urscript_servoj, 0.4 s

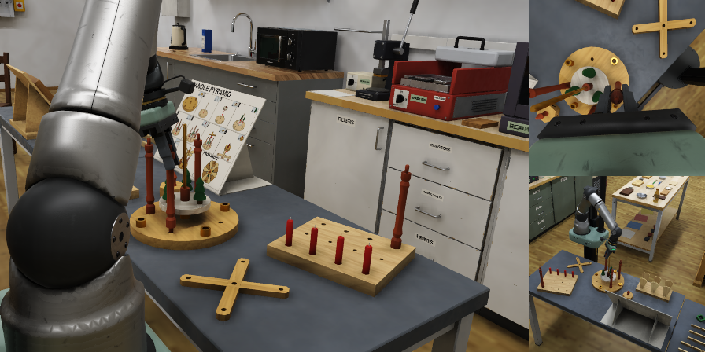R joints -46 34 19 92 -31 65 124, 371 429 185, 22 -22 -95, -72 -70 0, 19. Torso joints 502. Base. Camera -90 -484 494, 58 75 -31, 80 -60 5
servoj([-0.7992, 0.5970, 0.3371, 1.5993, -0.5430, 1.1413, 2.1608])
rq_move(211)
set_torso([0.502])
set_base([0.000, 0.000, 0.0000])

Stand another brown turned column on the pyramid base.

servoj([-0.8052, 0.6139, 0.3294, 1.6106, -0.5517, 1.1150, 2.1752])
rq_move(255)
